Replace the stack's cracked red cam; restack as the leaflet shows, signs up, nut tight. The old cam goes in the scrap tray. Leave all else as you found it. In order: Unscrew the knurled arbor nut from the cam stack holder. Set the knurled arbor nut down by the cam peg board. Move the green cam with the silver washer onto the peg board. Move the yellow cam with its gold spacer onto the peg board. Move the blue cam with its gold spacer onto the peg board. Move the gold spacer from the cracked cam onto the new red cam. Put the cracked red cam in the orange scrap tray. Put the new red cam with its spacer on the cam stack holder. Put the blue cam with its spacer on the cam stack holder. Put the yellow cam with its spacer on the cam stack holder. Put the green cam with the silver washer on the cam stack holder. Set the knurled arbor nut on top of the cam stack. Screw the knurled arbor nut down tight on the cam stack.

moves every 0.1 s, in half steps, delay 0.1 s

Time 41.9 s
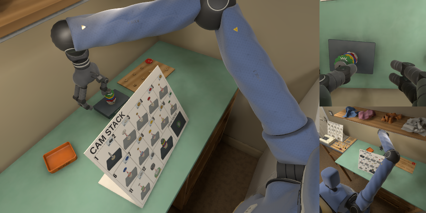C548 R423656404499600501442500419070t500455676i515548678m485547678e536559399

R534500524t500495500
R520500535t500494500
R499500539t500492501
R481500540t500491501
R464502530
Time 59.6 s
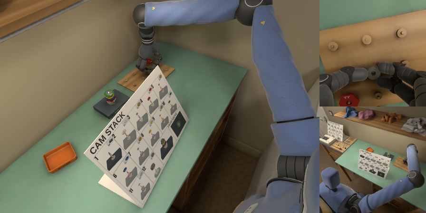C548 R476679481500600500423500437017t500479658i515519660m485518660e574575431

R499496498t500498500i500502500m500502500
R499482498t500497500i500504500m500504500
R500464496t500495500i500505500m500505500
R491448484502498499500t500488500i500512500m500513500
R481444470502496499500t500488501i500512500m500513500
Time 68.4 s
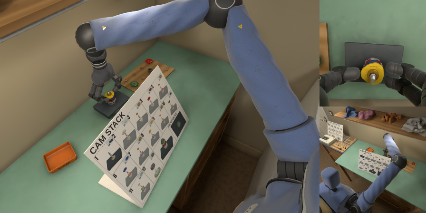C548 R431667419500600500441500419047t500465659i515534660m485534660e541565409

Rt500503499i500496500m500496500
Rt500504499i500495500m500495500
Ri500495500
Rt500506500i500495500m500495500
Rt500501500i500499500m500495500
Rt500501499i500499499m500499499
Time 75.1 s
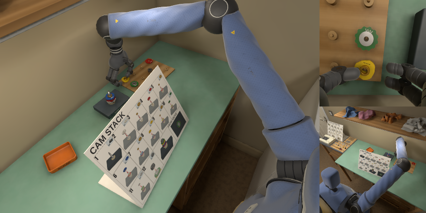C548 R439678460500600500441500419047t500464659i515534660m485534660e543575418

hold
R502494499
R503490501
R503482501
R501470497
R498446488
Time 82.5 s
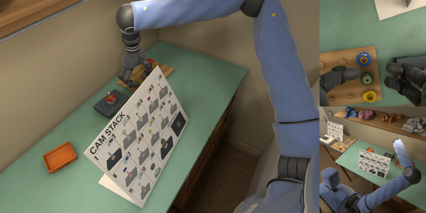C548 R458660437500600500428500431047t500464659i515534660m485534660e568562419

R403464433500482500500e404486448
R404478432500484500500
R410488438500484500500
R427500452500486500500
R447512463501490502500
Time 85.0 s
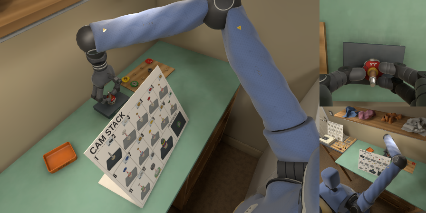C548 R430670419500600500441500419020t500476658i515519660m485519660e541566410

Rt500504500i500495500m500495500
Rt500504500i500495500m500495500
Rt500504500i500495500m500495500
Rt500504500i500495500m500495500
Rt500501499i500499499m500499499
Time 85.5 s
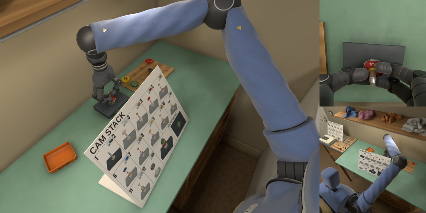C548 R430670419500600500441500419011t500480659i515513661m485513661e541567410

Rt500503498i500498498m500497498
Rt500506496i500496497m500496497
R501496497m500495497
R501484497t500507497i500494497m500494497
R501472497
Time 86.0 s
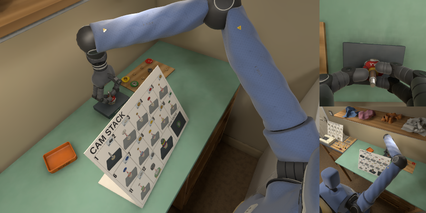C548 R430669419500600500441500419010t500481658i515514660m485513660e541566409

R500458496
R501452497
R499452498
R501458502e497484483
R513470523500500500500e506488494
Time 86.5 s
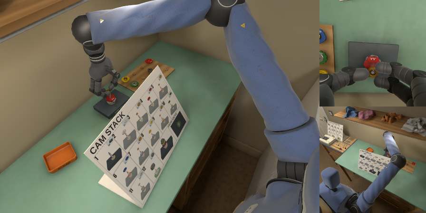C548 R430658419500600500441500419010t500481658i515514660m485513660e542561405

R526478550e516496507
R539488581e522506519
R547494600e524510523
R551498602e523512524
R552498604e521512525
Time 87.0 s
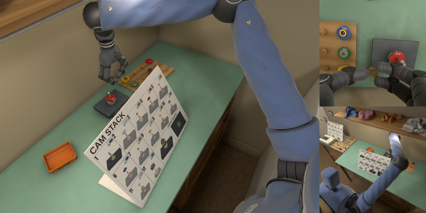C548 R441656441500600499441499419010t500481658i515514660m485513660e549561410

R552498604e516514523
R551502607e510518522
R551506607e505522520
R550508605e500524521
R552510604e498528522
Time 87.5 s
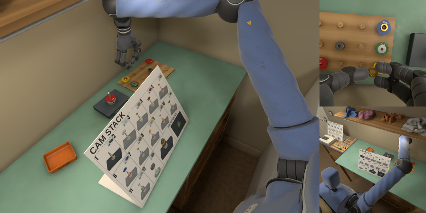C548 R454657470500600499441499419010t500481658i515514660m485513660e553565415

R552512604e493538529
R551518602e491552537
R548524601e486562540
R543532588e484564537
R535536570e485558531
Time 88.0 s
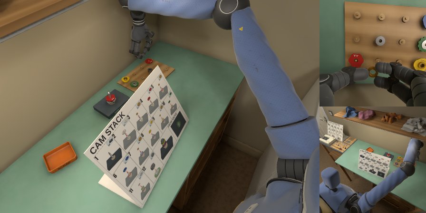C548 R468664498500600499441499419010t500481658i515514660m485513660e553577424

R522534543e489546525
R512528521e494532517
R505516504
hold
hold
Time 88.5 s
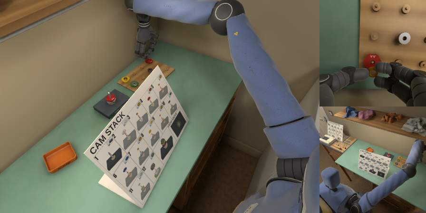C548 R471671505500600500441500419010t500481658i515514660m485513660e553582428

hold
hold
R506506494
R511514491
R510522494
R504526495
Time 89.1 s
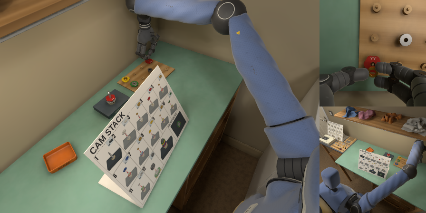C548 R472673504500600500441500419010t500481658i515514660m485513660e557582430

R501526497
R500520496
hold
R501500497
hold
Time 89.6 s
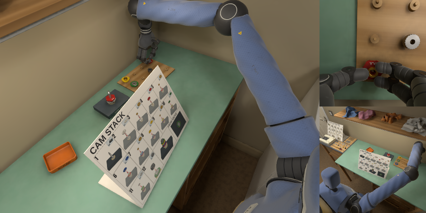C548 R472678504500600500441500419010t500481658i515514660m485513660e558584431

R501498497
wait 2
R501498497t500503499i500496498m500497498
Rt500501500i500499500m500499500
Rt500498500i500502500m500502500
R501496497t500497500i500503500m500503500
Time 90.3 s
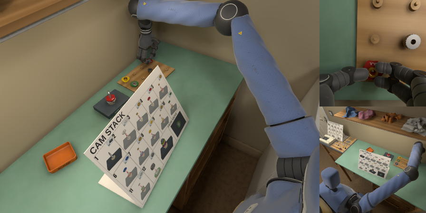C548 R472679504500600500441500419010t500481659i515514660m485513660e558585432

R501482497t500495500i500505500m500505500
R499464494t500492500i500510500m500510500
R494450481t500486501i500517500m500517500
R484448463i500516500m500516500
R471450436
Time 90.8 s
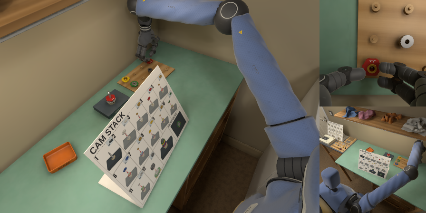C548 R471672502500600500441500419034t500470659i515526660m485526660e557580429

R460454412e489470476
R453462400e488470475
R451466397t500500499e486474476
R451474397e482468469
R451476397e479470466
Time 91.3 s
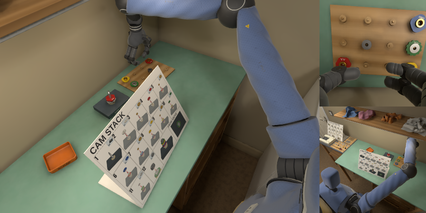C548 R460662478500600501441501419047t500464659i515534660m485534660e557570421

R450478395e478480473
R450482395e477488479
R451484397e474488478
R450484395e470478464
R449484393e467478461
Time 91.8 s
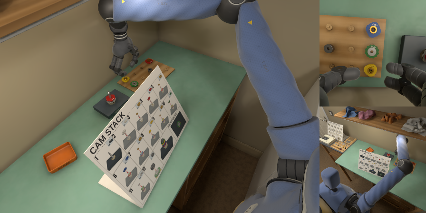C548 R446658451500600501441501419047t500465658i515534660m485534660e551563413

R451488392e466488469
R453492400e467498478
R454494406e465502478
R463498422e468504484
R474506441
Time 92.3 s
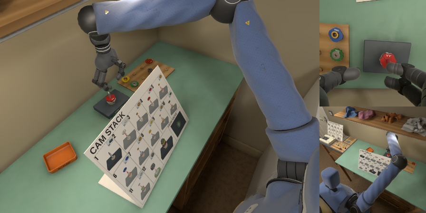C548 R433656425500600501441501419047t500465658i515534660m485534660e543560405

R487522468
R496540489
R501548497
R501546497
R501538497
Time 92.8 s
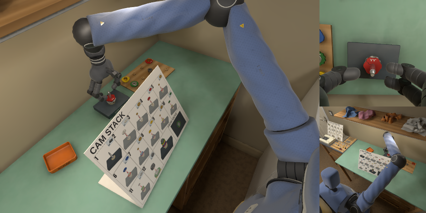C548 R431665419500600500441500419047t500465658i515534660m485534660e541565409

R501526497
R501514497
hold
hold
hold
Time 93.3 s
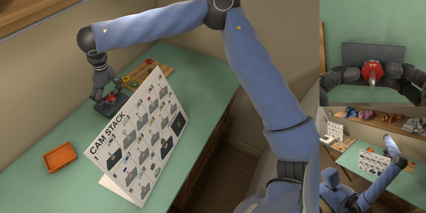C548 R430671419500600500441500419047t500465658i515534660m485534660e541567411

Rt500504500i500495500m500495500
hold
Ri500495500m500495500
Rt500505500i500495500m500495500
Rt500505500i500495500m500495500
Ri500495500m500495500
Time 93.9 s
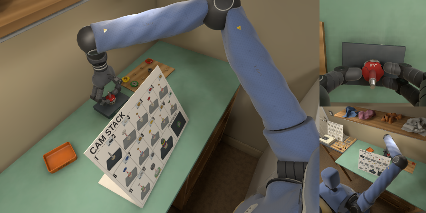C548 R430671419500600500441500419036t500469659i515528660m485528660e541567411

Rt500499500i500499500m500499500
Rt500502498i500498498m500497498
Rt500505497i500496497m500496497
Rt500507496i500495497m500494497
R501488497t500507497i500495498e496496493
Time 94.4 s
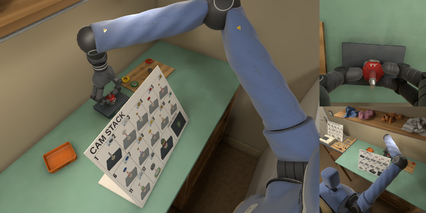C548 R430671419500600500441500419035t500469659i515527660m485527660e541567411

R501474497t500508497i500494498
R500462496
R501456497
R501454497
R501454497
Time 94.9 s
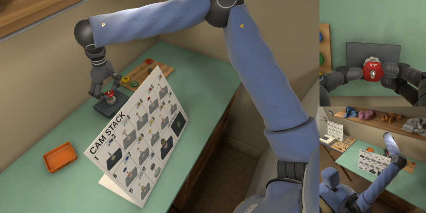C548 R431662419500600500441500419035t500469659i515527660m485527660e542563407

R491462484500502500500
R479474459500504500500e475490473
R462484429502506499500e461490460
R449490405502508499500e450484443
R442496393500510500500e445492444
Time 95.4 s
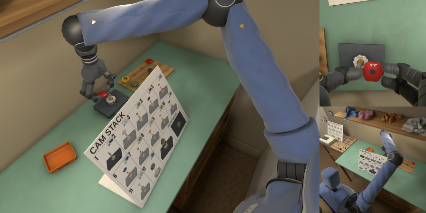C548 R423656406500600500438500422035t500469659i515527660m485527660e535558397

R442500388500510500500e442504450
R444504392500510500500e440516458
R441506391498512501500e437520458
R442510390498512501500e437522453
R441512388501512502500e439516440
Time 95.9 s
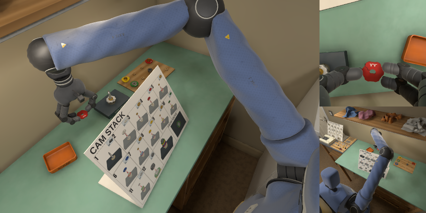C548 R407658377500600500430500429035t500469659i515527660m485527660e519560383

R442518390501510502500e441510432
R442524390498510501500e439520436
R447534401498510501500e439534449
R456546417498510501500e444542465
R468544440501508502500
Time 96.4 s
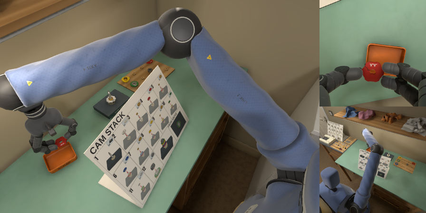C548 R393666350501600500423501436035t500469659i515527660m485527660e504566367

R483538466501508502500
R494526485
hold
hold
hold
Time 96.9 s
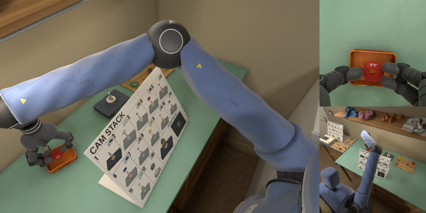C548 R390672346500600500421501439035t500469659i515527660m485527660e500570367

hold
hold
R502500499
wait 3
R496508505
R491520512
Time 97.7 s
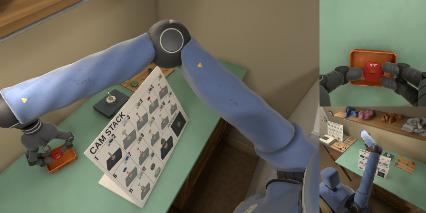C548 R390673346500600500421500439035t500469659i515527660m485527660e500570367

R492526509
R497524502
hold
R503502498
hold
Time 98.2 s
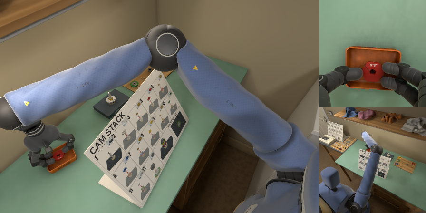C548 R389678348500600500421500439035t500469659i515527660m485527660e498573369

hold
Rt500506497i500496499m500495499
R499496498t500502499i500499500m500498500
Rt500499500i500501500m500501500
Rt500497500i500502500m500502500
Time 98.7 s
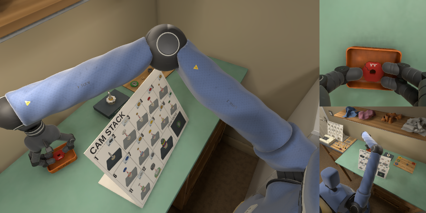C548 R389678348500600500421500439035t500469659i515527660m485527661e498573369

Rt500496500i500504500m500504500
R501494497t500495500i500506500m500507500
R501482497
R504468500t500498500i500504500
R526470510
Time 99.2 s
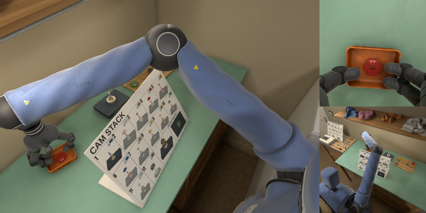C548 R389676348500600500421500439046t500464659i515533660m485534661e499572368

R551482526498498501500e540480546
R574490545e559476568
R589492560500496500500
R593492567499496498500
R590494571499496498500
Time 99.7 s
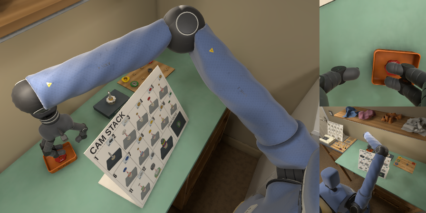C548 R406672359499600500422499437048t500464659i515534660m485534661e517565386

R587496573499496498500e575486568
R583496575501496497500e575486559
R581496578501494497500e573490555
R579496584e574494554
R576496586499496498500e572496551
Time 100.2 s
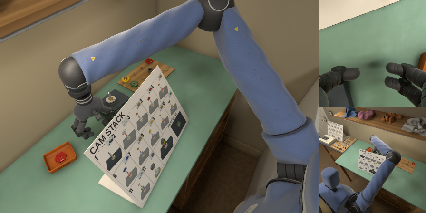C548 R429672380499600500425499434048t500464659i515534660m485534661e539561404

R572498588499494498500e569500546
R567496591502494499500e567500541
R564496593502494499500e562502536
R562496594502494499500e560504533
R559498596502494499500e555506529
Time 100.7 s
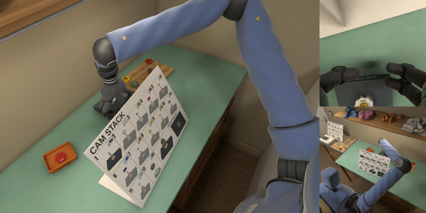C548 R447671405499600499429499430048t500464659i515534660m485534661e559561415

R555498598502494499500e549506525
R551498602501494497500e543508524
R546498602502496499500e535508522
R543498604502496499500e531510519
R541496605502494499500e522510515
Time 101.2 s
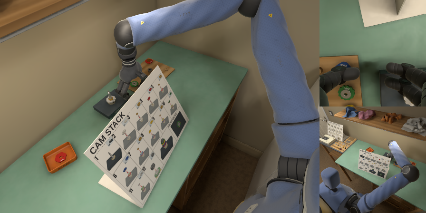C548 R461672433500600499432499426048t500464659i515534660m485534661e571562421

R536498608502494499500
R530498607502494499500e510534529
R527500609502496499500
R524500613503496501500
R518500609503494501500
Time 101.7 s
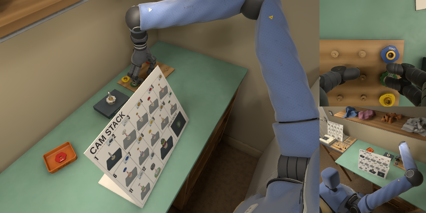C548 R470672463500600499436499423048t500464659i515534660m485534661e574569427

R514500609
R510500611503496498500
R505502607503496498500
R499502599503496501500
R497506580
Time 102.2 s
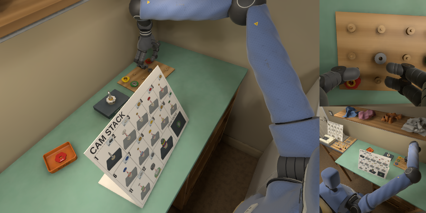C548 R473673493500600498440499420048t500464659i515534660m485534661e563576428

R496508558504498500500
R496514530e468540513
R497522506e487534517
R499522498e496524514
R500516496
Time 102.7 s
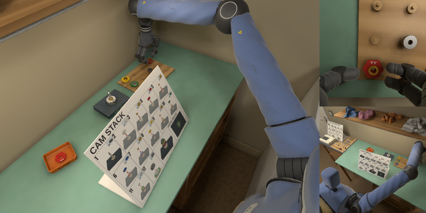C548 R473678504500600500441500419048t500464659i515534660m485534661e558583430

R500508496
hold
hold
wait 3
R501494497
hold
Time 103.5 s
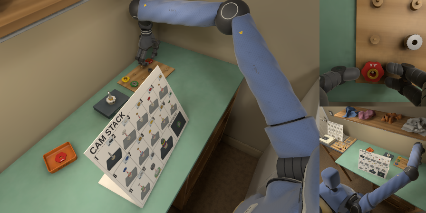C548 R472680504500600500441500419048t500464659i515534660m485534661e559583431

hold
R500496496
hold
Rt500504500i500496500m500496500
Rt500505500
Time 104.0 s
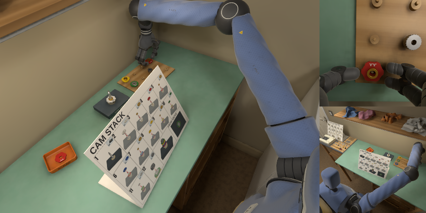C548 R472680504500600500441500419047t500464659i515534660m485534661e559583431

Rt500504500i500495500
Rt500506500i500495500m500494500
Rt500505500i500495500
Ri500495500m500494500
Rt500499499i500499499m500499499
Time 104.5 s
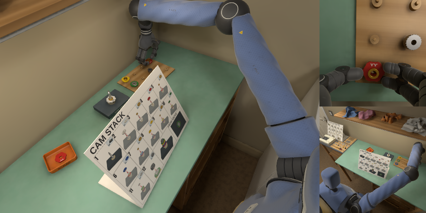C548 R472680504500600500441500419035t500470659i515528661m485528661e559583431

Rt500501498i500498498m500498498
Rt500504497i500497498m500496498
Rt500506497i500496498m500496498
R501494497i500496499
R501478497t500506498m500495499
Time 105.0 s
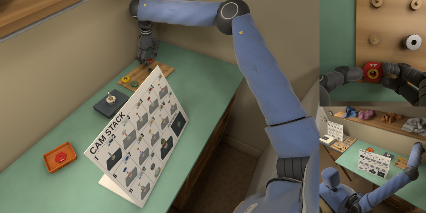C548 R472680504500600500441500419035t500470658i515527660m485528660e559583431

R499462494
R492450482i500495499
R484446463m500495498
R470450434
R458454413
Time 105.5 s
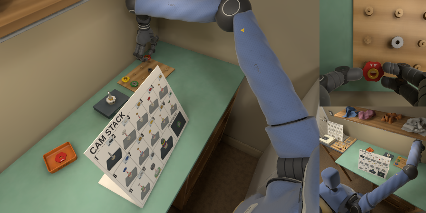C548 R468668496499600500441500419035t500470659i515527661m485528661e558577427

R454460402499500498500e485472474
R452466399e483474473
R450472395e483482478
R450478395e482488480
R450478395e478484478
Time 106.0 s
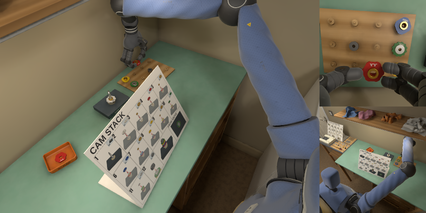C548 R455660470500600501441501419035t500470659i515527661m485528661e556569420

R450478395e474474466
R449480393e472474463
R450482395e471484468
R450486395e468494477
R451490397e467498478
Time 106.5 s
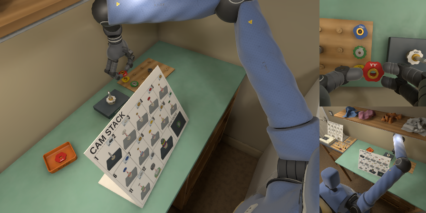C548 R442656442500600501441501419035t500470659i515527661m485528661e549562411

R452492399e464498477
R456492406e464492470
R465496426e471486466
R473502444e477492476
R488504470e487502493
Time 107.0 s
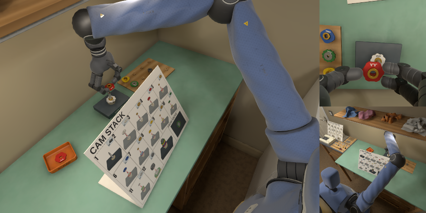C548 R431656420501600501441501419035t500470659i515527661m485528661e542558403

R497504490
hold
hold
hold
R501498497
R499502498
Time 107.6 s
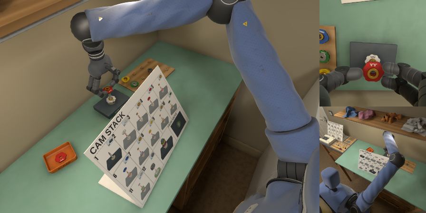C548 R430657419500600500441500419035t500470659i515527661m485528661e542559403

R499504498
R501506497
R501512497
R501516497
R501514497
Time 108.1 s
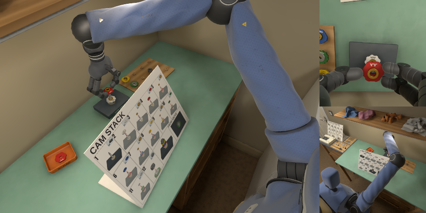C548 R430660419500600500441500419035t500470659i515527661m485528661e541560404

R501510497
R501508497
R501510497
R501518497
R501524497
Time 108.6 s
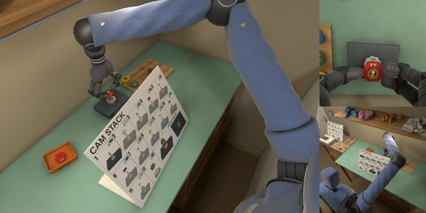C548 R430663419500600500441500419035t500470659i515527661m485527660e541562406

R501524497
R501522497
R501516497
R501508497
hold
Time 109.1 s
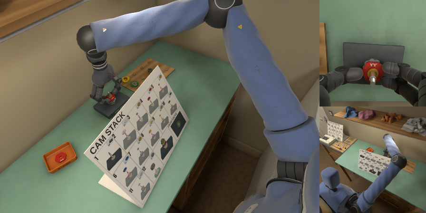C548 R431670419500600500441500419035t500470659i515527661m485527660e541565409

hold
R501498497t500504498i500496498m500496498
Rt500501499i500499499m500499499
Rt500499500i500501500m500501500
R501498497t500498500i500503500m500503500
Rt500496500i500504500m500504500
R499496498t500495500i500507500m500506500
